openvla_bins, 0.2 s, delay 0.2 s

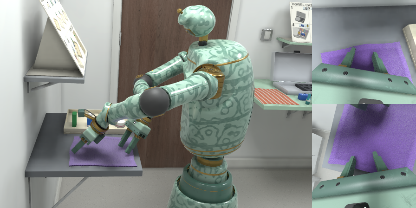R -126 174 1425, -53 85 1, -53 -34 78, 50. L -307 169 1397, -67 63 38, 23 -32 92, 49. Base. Camera 679, 8 -94 -34

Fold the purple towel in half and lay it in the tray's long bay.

128 129 128 128 128 128 115 128 130 129 128 128 128 113 128 128 128
